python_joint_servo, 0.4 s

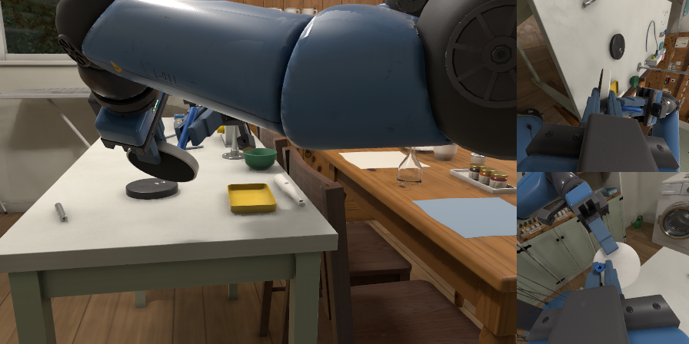R joints 12 43 33 69 -98 -104, 633 -119 154, -4 95 -30, 100 1 -7, 11. L joints -13 25 76 39 -69 22, 650 -52 145, 34 -69 -64, 6 -67 74, 15. Torso joints 765. Camera 287 417 266, 39 -88 -26, -91 -41 0
right.servo_j([0.204, 0.745, 0.574, 1.210, -1.715, -1.810])
right.gripper.move(0.011)
left.servo_j([-0.228, 0.439, 1.321, 0.686, -1.207, 0.376])
left.gripper.move(0.015)
torso.move(0.765)

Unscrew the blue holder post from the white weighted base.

right.servo_j([0.209, 0.503, 1.033, 1.222, -1.595, -1.259])
right.gripper.move(0.023)
left.servo_j([-0.224, 0.431, 1.335, 0.693, -1.209, 0.373])
left.gripper.move(0.000)
